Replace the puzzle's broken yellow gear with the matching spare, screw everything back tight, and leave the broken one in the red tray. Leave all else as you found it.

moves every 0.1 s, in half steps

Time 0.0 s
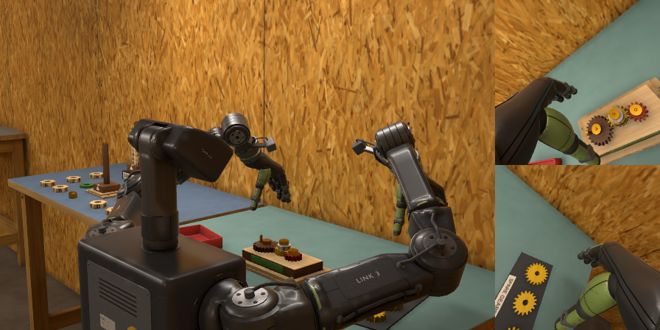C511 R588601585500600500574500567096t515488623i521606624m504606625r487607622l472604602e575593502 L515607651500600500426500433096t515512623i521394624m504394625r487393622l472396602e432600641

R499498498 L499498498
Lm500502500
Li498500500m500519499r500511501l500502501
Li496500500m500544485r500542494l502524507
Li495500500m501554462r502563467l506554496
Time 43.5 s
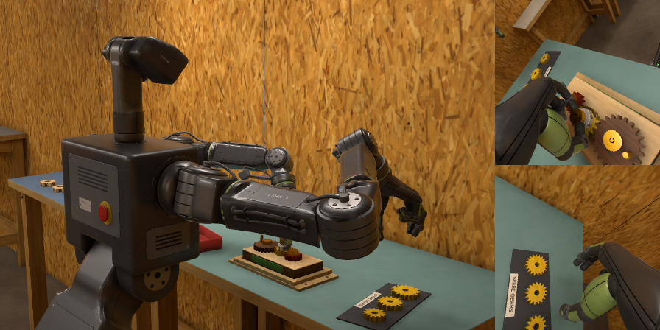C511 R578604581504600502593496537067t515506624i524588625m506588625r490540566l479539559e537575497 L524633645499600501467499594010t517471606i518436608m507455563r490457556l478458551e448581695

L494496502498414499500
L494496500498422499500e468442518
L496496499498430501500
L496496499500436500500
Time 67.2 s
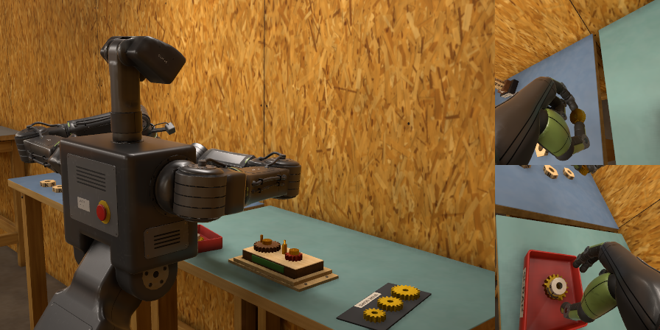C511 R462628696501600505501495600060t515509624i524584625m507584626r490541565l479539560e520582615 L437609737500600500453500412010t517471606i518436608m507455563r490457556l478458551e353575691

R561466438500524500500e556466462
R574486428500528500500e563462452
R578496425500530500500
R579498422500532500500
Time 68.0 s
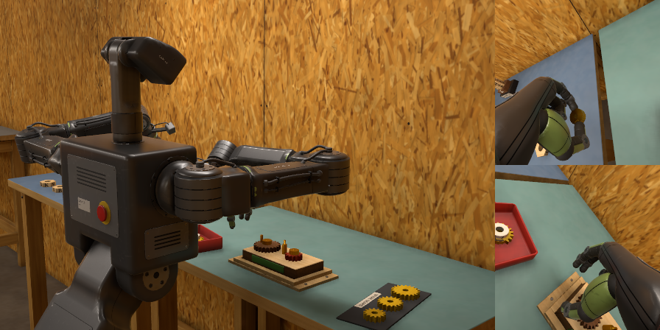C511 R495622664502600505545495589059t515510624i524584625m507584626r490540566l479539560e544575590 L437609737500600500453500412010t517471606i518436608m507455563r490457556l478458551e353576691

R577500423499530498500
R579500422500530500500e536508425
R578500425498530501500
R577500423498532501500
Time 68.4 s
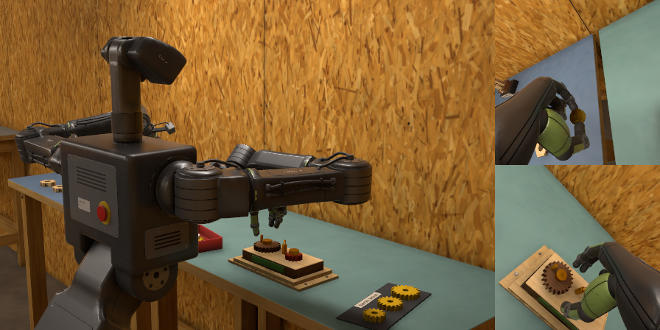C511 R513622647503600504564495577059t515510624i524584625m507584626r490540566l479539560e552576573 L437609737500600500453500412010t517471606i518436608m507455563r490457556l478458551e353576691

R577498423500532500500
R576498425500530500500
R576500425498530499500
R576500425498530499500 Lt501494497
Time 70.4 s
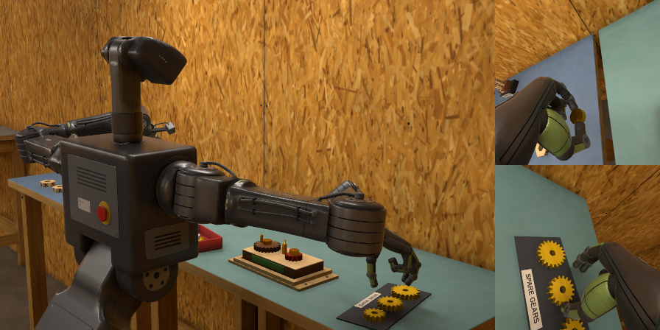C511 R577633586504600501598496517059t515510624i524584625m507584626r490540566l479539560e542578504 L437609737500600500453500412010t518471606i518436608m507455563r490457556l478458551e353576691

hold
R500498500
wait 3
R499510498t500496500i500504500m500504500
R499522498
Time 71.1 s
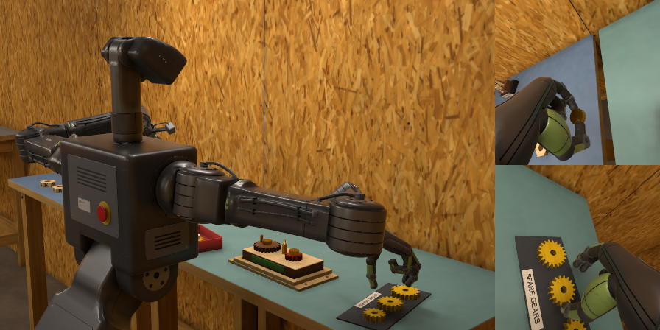C511 R577635586504600501598496517063t515508624i524586625m507586626r490540566l479539560e543579504 L437609737500600500453500412010t518471606i518436608m507455563r490457556l478458551e353576691

R499538498
R499548498
R499540498t500499500
R499526496
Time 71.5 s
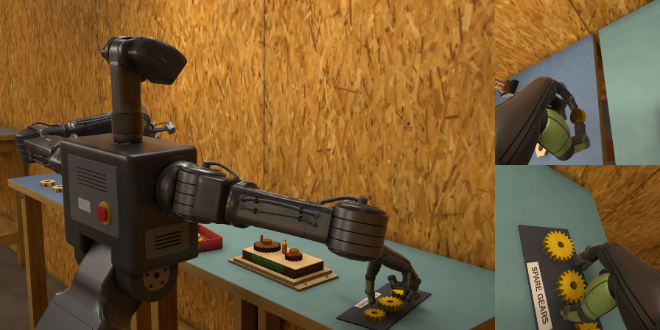C511 R577644586504600501598496517066t515506624i524587625m507588626r490540566l479539560e543581505 L437609737500600500453500412010t518471606i518436608m507455563r490457556l478458551e353576691

R499512498
hold
R498498499
hold
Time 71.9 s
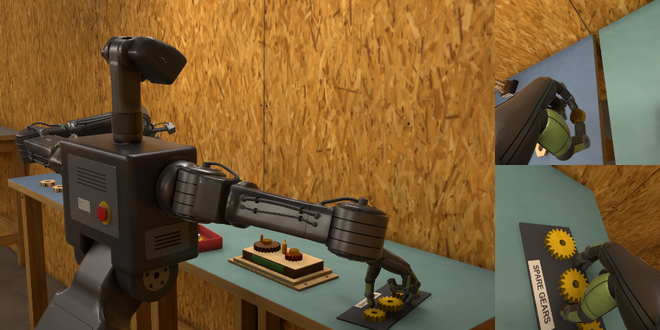C511 R577645586504600501598496517067t515506624i524587625m507588626r490540566l479539560e543581505 L437609737500600500453500412010t518471606i518436608m507455563r490457556l478458551e353576691

R499498498t500506500i500495500m500495500
hold
Ri500495500m500495500
Rt500504500i500495500m500495500
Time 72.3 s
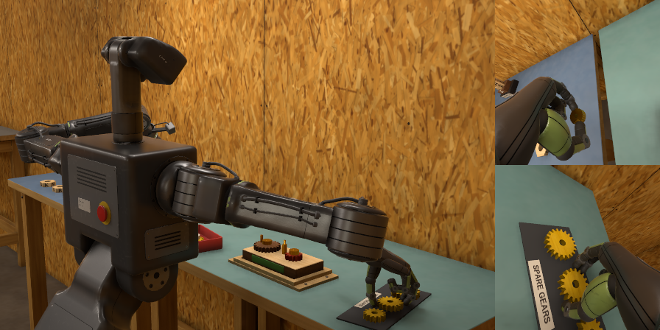C511 R577645586504600501598496517056t515511624i524582625m507582626r490540566l479539560e543581505 L437609737500600500453500412010t518471606i518436608m507455563r490457556l478458551e353576691

Rt500504500i500495500m500494500
Rt500504500i500495500m500494500
Rt500499500i499500500m500494500
Rt500503500i500499500m500499499
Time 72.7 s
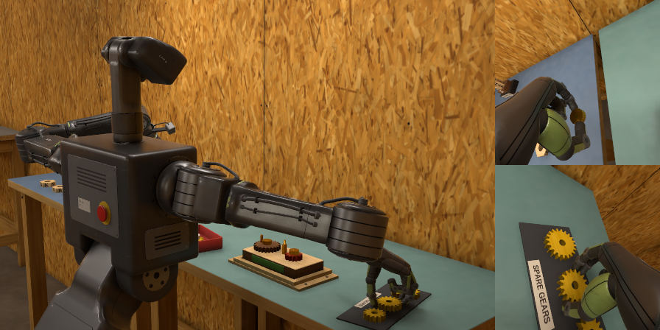C511 R577645586504600501598496517051t515512624i523579625m507577626r490540566l479539560e543581505 L437609737500600500453500412010t518471606i518436608m507455563r490457556l478458551e353576691

Rt501509500i500497500m499497499r500500499l500500498
Rt501516498i500493499m499495498r500500497l501500497
R499496498t501515498m500494498
R499486498t500515498i499491499m500492498r500500497l501501497
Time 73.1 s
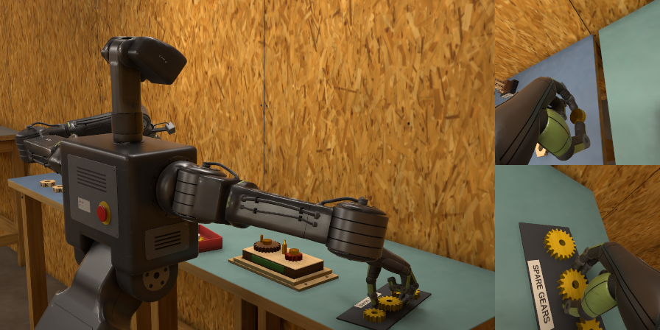C511 R577645586504600501598496517048t515515624i524578625m506577625r490540563l479539557e543581505 L437609737500600500453500412010t518471606i518436608m507455563r490457556l478458551e353576691

R500468500r500500497
R498444501500498500500l500500498
R495428504r500500497l500500498
R484422515500494500500
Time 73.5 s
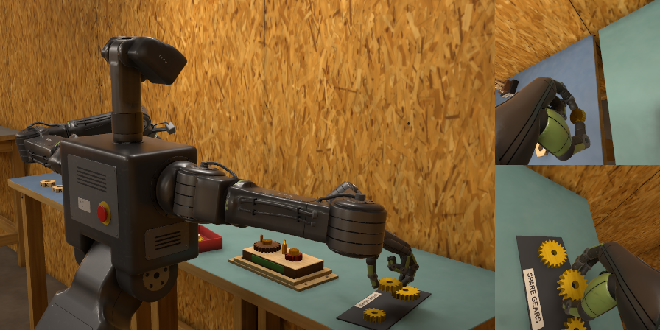C511 R577632586504600502598495518047t515515624i524578625m506576625r490540559l479540554e543579504 L437609737500600500453500412010t518471606i518436608m507455563r490457556l478458551e353576691

R472424531500486500500t501515498r500501497l500501498
R455446553500480500500
R443470567500476500500e529490550 Lt499494497
R437486575500472500500r499501499l500501499
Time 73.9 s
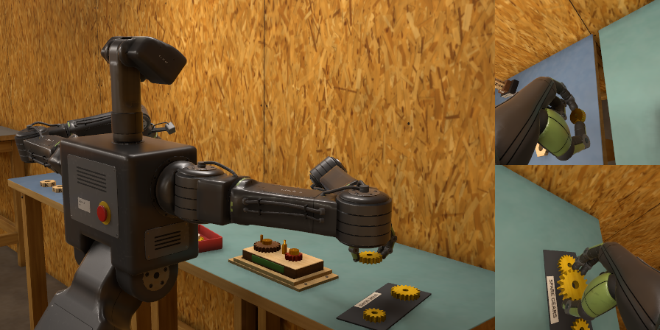C511 R566621599504600502594495534047t515515624i524578625m506576625r490541557l479541552e547577511 L437609737500600500453500412010t518471606i518436608m507455563r490457556l478458551e353576691

R436494578500470500500
R434500578500470500500
R434500578500470500500m500493499r500501499
R436498578500470500500
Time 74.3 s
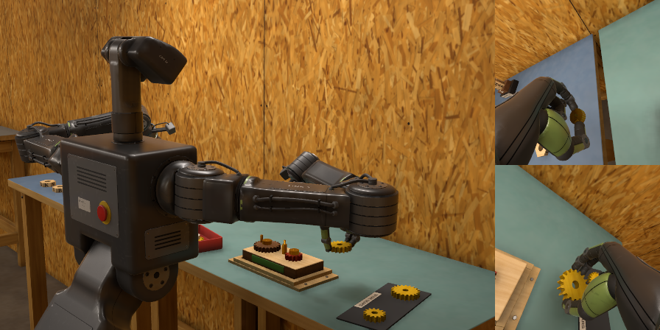C511 R551622617504600502584495555047t515515624i524578625m506576625r490542556l478542551e553577526 L437609737500600500453500412010t518471606i518436608m507455563r490457556l478458551e353575691

R434498578500470500500
R434498578502470499500e513494584
R435498576502470501500
R438496571501472502500
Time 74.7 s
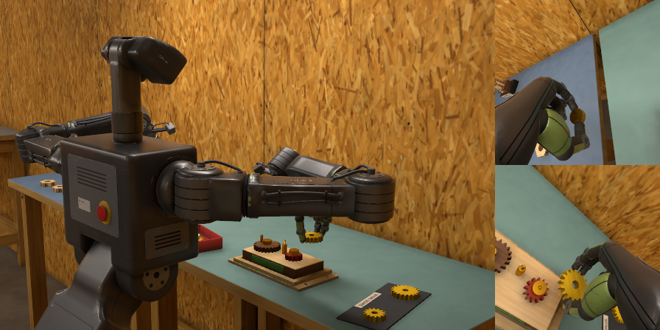C511 R537622635503600503569496572047t515515624i524578625m506576625r490542556l478542551e556577545 L437609737500600500453500412010t518471606i518436608m507455563r490457556l478458551e353575691

R444498565500476500500
R460498547502482499500
R475498526502488499500
R488498510
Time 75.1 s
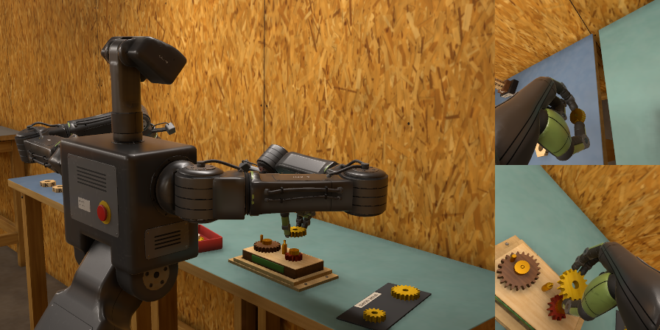C511 R529621644503600504560495580047t515515624i524578625m506576625r490542556l478542551e556577557 L437609737500600500453500412010t518471606i518436608m507455563r490457556l478458551e353576691

R496498499501498502500
hold
R501498498
R499500498
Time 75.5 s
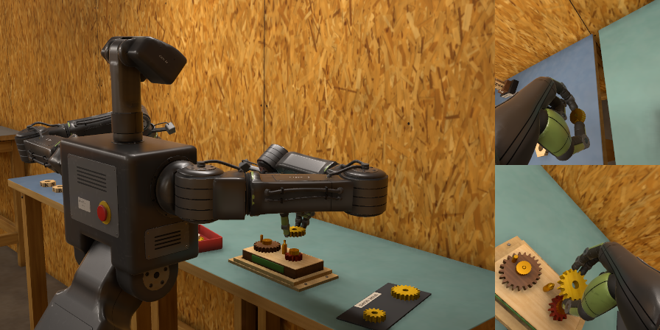C511 R529621644502600504559496580047t515515624i524578625m506576625r490542556l478542551e556577558 L437609737500600500453500412010t518471606i518436608m507455563r490457556l478458551e353576691

R492504500
R483508505502498499500
R476512509
R472516511500498500500
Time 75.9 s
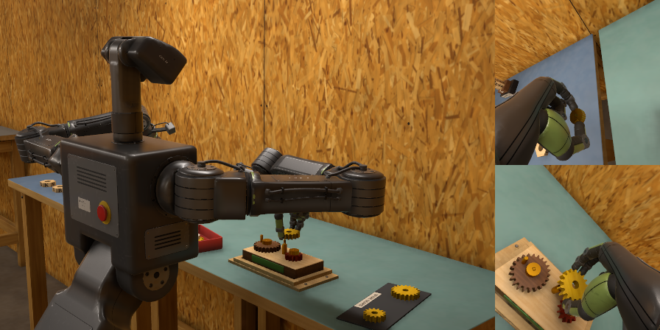C511 R524624646503600504558495581047t515515624i524578625m506576625r490542556l478542551e555578561 L437609737500600500453500412010t518471606i518436608m507455563r490457556l478458551e353576691

R483520505
R494524500
R499524496
R501524498
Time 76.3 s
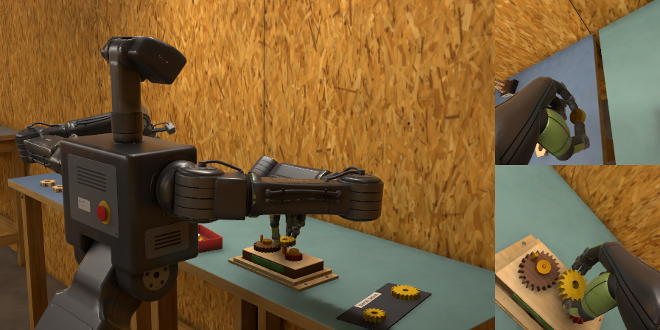C511 R523629647502600504558495581047t515515624i524578625m506576625r490542556l478542551e555581563 L437609737500600500453500412010t518471606i518436608m507455563r490457556l478458551e353576691

R501524498
R499524498
R499520498
R501516498
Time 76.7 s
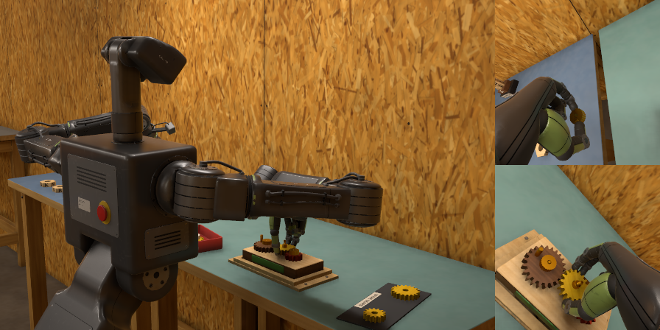C511 R523634647502600504558495581047t515515624i524577625m506576625r490542556l478542551e554584563 L437609737500600500453500412010t518471606i518436608m507455563r490457556l478458551e353576691

R501510498
hold
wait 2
Rt500508499i499496499m500497499
Rt501500500i500500501m500499500
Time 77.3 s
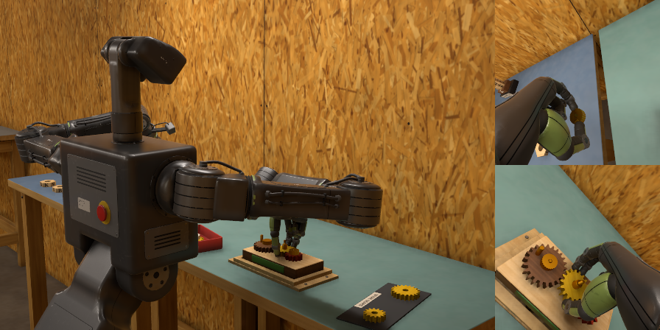C511 R523635647502600504558496581048t515514624i523578625m506576625r490542556l478542551e554585563 L437609737500600500453500412010t518471606i518436608m507455563r490457556l478458551e353575691

Rt500498500i500502500m500502500
Rt500496500i500504500m500504500
Rt500494500i500507500m500509500r500499502l500499502
Rt500494500i500505500r500497503l500499504
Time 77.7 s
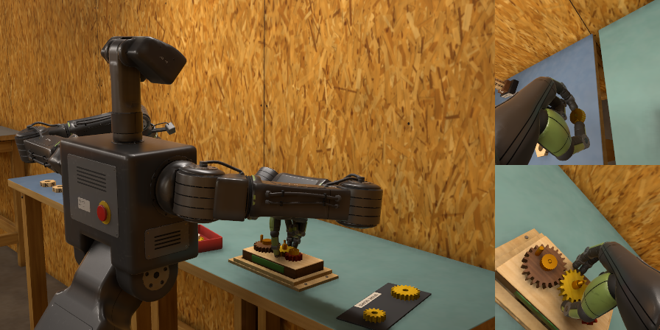C511 R523635647502600504558496581058t515511624i524584626m506583626r490541557l478541553e554585563 L437609737500600500453500412010t518471606i518436608m507455563r490457556l478458551e353575691

Rt500494500m500504500r500499506l500499503
Rr500499504l501498503
R498494494l501498503
R498478494r500500502l501499503
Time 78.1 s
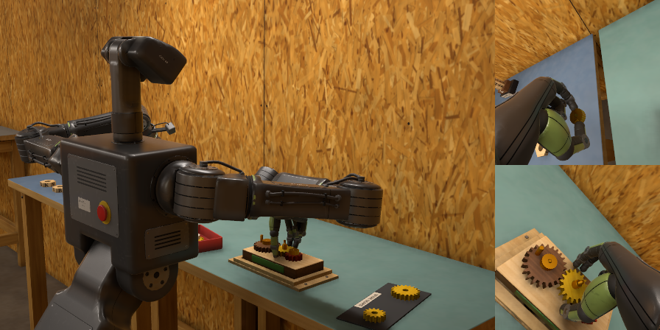C511 R523635647502600504558496581064t515506624i524585626m506585626r490540562l479539557e554585563 L437609737500600500453500412010t518471606i518436608m507455563r490457556l478458551e353576691

R499458498t499500500r500500502
R499446498t500502500r500500502l500500502
R486448508500494500500t500503500r500500502
R462460528500486500500r500500502
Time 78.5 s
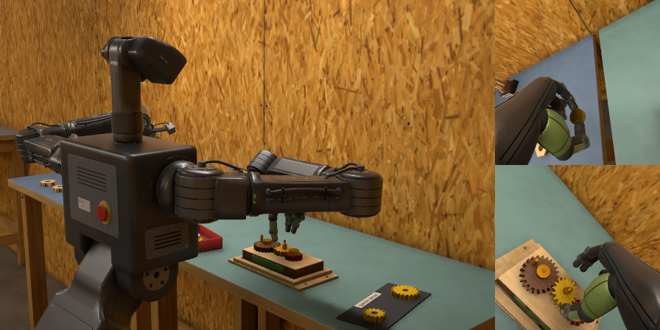C511 R521624649502600504556495583062t515508624i524585626m506585626r490540565l478539559e554579564 L437609737500600500453500412010t518471606i518436608m507455563r490457556l478458551e353576691

R440474545500478500500
R427488557500474500500
R420496561500470500500
R418498562502470499500
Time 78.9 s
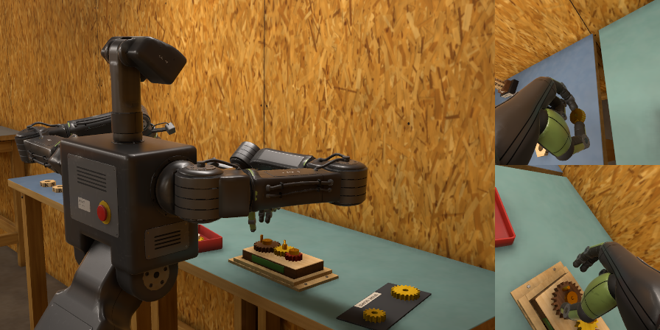C511 R504622662502600504537496593062t515509624i524585626m506585626r490540566l478539559e550577579 L437609737500600500453500412010t518471606i518436608m507455563r490457556l478458551e353576691

R418498562502470499500
R418498562500470500500
R420498561500470500500
R420500561502470501500
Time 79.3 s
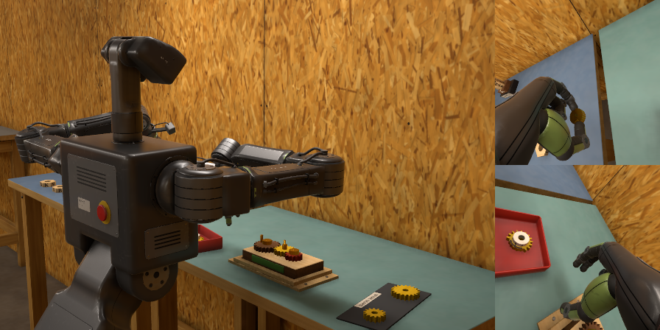C511 R486622677501600504515496599062t515509624i524585626m506585626r490540566l478539559e540577596 L437609737500600500453500412010t518471606i518436608m507455563r490457556l478458551e353575691

R420504561502474501500
R420512561502478499500
R422520559502486499500
R427528555501492502500
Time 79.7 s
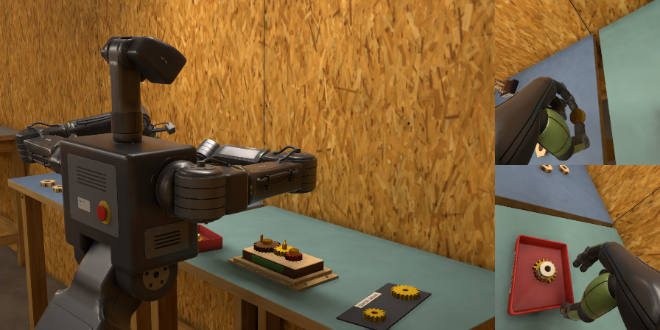C511 R469626691501600504501496600062t515509624i524585626m506585626r490540566l478539559e527578609 L437609737500600500453500412010t518471606i518436608m507455563r490457556l478458551e353575691

R440528545
R461522529
R481512514
R493504504
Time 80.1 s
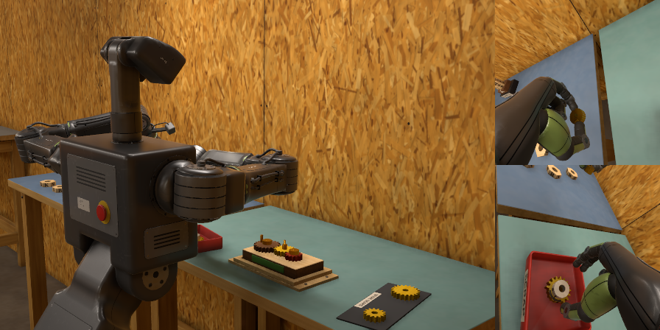C511 R461630697500600504500496600062t515509624i524585626m506585626r490540566l478539559e517581616 L437609737500600500453500412010t518471606i518436608m507455563r490457556l478458551e353575691

hold
hold
hold
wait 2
R502496493
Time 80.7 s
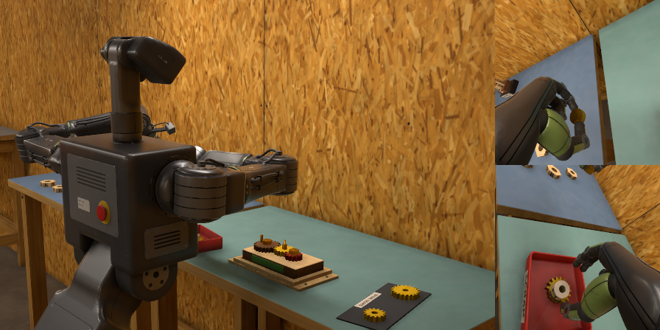C511 R461631697500600504500496600062t515509624i524585626m506585626r490540566l478539559e517581616 L437609737500600500453500412010t518471606i518436608m507455563r490457556l478458551e353575691

hold
hold
hold
R499508498t500505500i500496500m500495500
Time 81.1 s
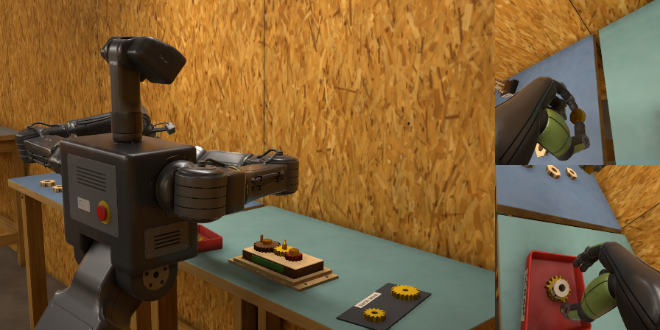C511 R461631697500600504500496600061t515509624i524585626m506585626r490540566l478539559e518581616 L437609737500600500453500412010t518471606i518436608m507455563r490457556l478458551e353575691

R498522499e492520502
R498536499t500505500i500496500m500495500e490528503
R498546499t500504500i500495500m500495500e492528500
R498538499t500501500i500499500m500499500e490530501
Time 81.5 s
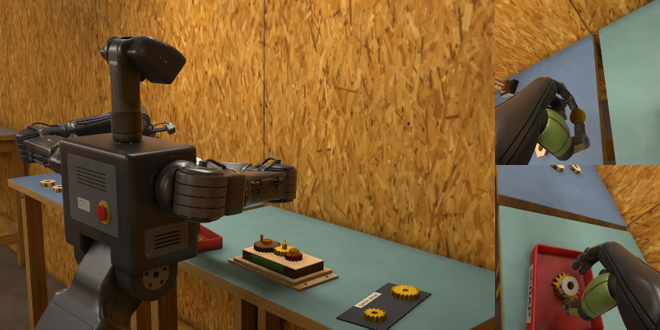C511 R460639697500600504500496600049t515515624i524579626m506578626r490540566l478539559e517586616 L437609737500600500453500412010t518471606i518436608m507455563r490457556l478458551e353575691

R499524496t500506499i500497499m500497499r500501499l500501499e495526497
R501510496t500501500i500498500r500501500l500501500e496518499
Rt500505500i500496500m500496500r500500499l501500499
Rt500499500i500499500m500500501r500500501l501500501
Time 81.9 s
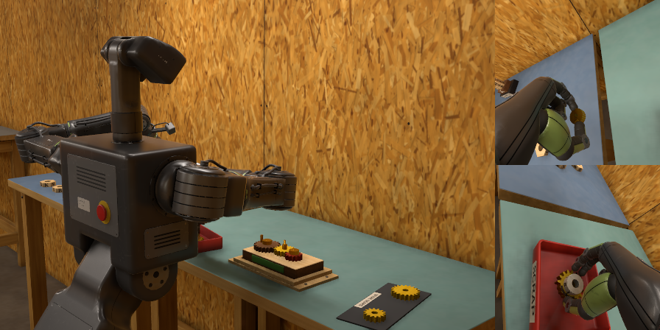C511 R461642697500600504500496600042t515518624i523576625m506575625r490540565l479539559e516590616 L437609737500600500453500412010t518471606i518436608m507455563r490457556l478458551e353575691

Rt500499500i500501500m500501500
Rt500504500i500495500m500495500l500500501
Rt500504500i500495500
Rt500504500i500495500
Rt500504500i500495500m500495500
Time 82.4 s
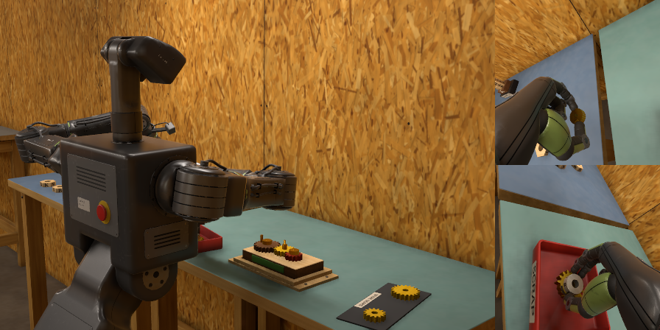C511 R461642697500600504500496600035t515521624i523571625m506571625r490540566l479539560e516590616 L437609737500600500453500412010t518471606i518436608m507455563r490457556l478458551e353575691

Ri500495500m500495500
Rt500503500i500495500m500495500
Rt500499500i500495500m500499500
Rt500501500i500499500m500499500
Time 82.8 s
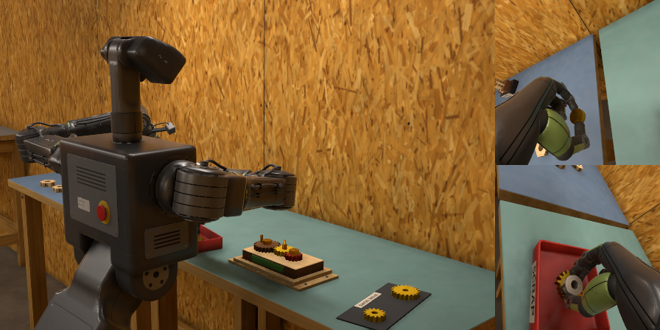C511 R461642697500600504500496600029t515522624i524566626m506567626r490540566l479539560e516590616 L437609737500600500453500412010t518471606i518436608m507455563r490457556l478458551e353575691

Rt500506499i500499499m500497499r500500499l500500499
Rt501512498i499497499m500495498r500500497l500500497
R499496498t500509498m500496498l501500497
R499484498m500495498r500500497
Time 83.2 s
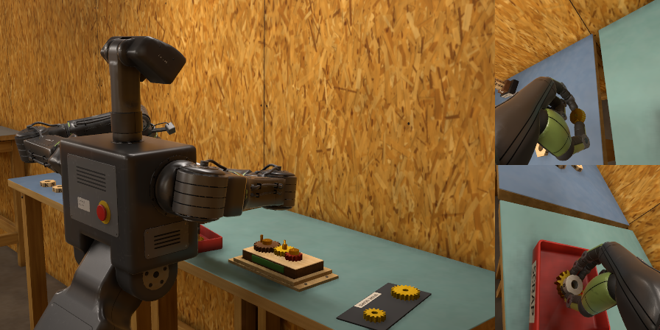C511 R461642697500600504500496600028t516524624i523566625m506566625r490540564l479539557e516590616 L437609737500600500453500412010t518471606i518436608m507455563r490457556l478458551e353575691

R499470496t500508499i500495499r500500497l501501497
R499448496r500500497
R503428495t501509499r500500497l500500498
R516424485500504500500t501510498r500500497l500500498
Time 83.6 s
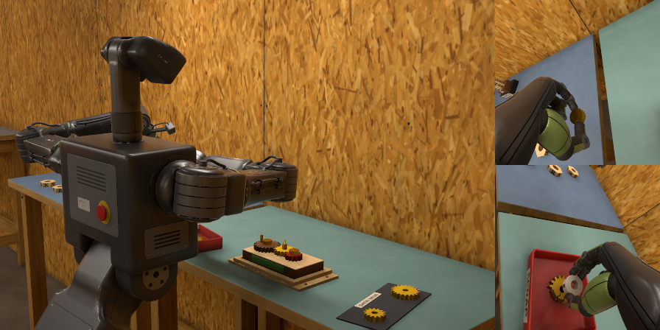C511 R461631697500600505500495600027t515524625i524565625m506566625r490540560l479540554e517584616 L437609737500600500453500412010t518471606i518436608m507455563r490457556l478458551e353575691

R533434471500510500500l500500498
R555458454500514500500r500501498l500501498
R572482441500518500500t501510498r499501498e556498458
R579494437500522500500t501511497m500494498l500501499
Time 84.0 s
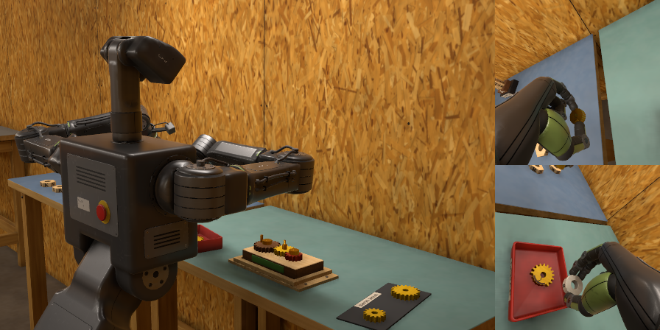C511 R472622688500600505510495599027t515524625i524565625m506566625r490541557l479541552e528579609 L437609737500600500453500412010t518471606i518436608m507455563r490457556l478458551e353575691

R579498437500522500500t501512497i499495498r500501499l500501499
R579500437500522500500
R577500437499522498500r500501499
R579500437498522499500
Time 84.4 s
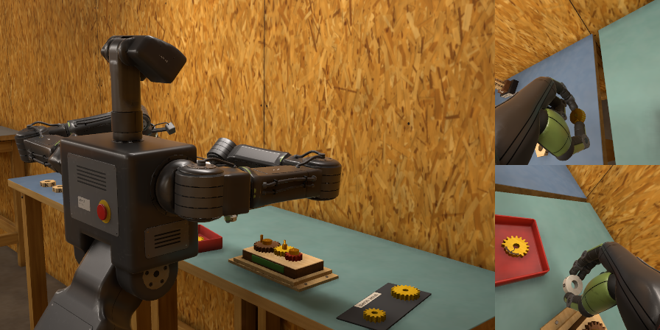C511 R488622676501600505525495597027t515524624i524566625m507566625r490542557l478542551e540579596 L437609737500600500453500412010t518471606i518436608m507455563r490457556l478458551e353575691

R579500437498522501500
R579500437500522500500e541506429
R579498437500522500500e535510429
R577498437498522501500e529502431
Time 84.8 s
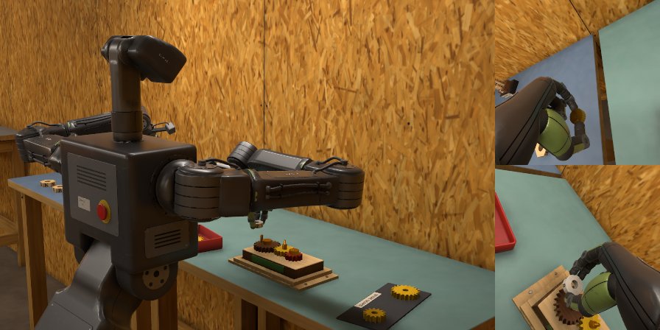C511 R505622663502600505541495591027t515524624i524566625m507566625r490542556l478542551e549580580 L437609737500600500453500412010t518471606i518436608m507455563r490457556l478458551e353575691

R578498439498522499500
R575498442499520498500
R567500444500518500500
R548500458500514500500
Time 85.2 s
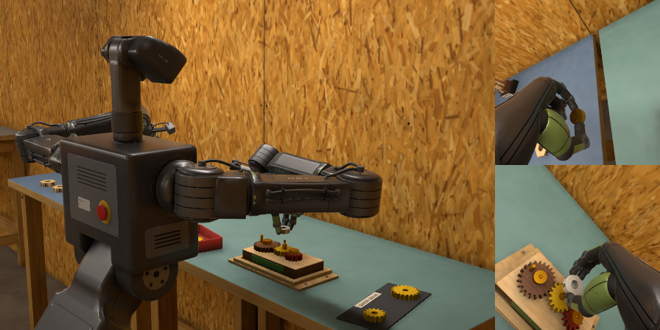C511 R524622648503600504557495582027t515524624i524566625m507566625r490542556l478542551e555580563 L437609737500600500453500412010t518471606i518436608m507455563r490457556l478458551e353575691

R528498475500508500500
R514498490
hold
hold
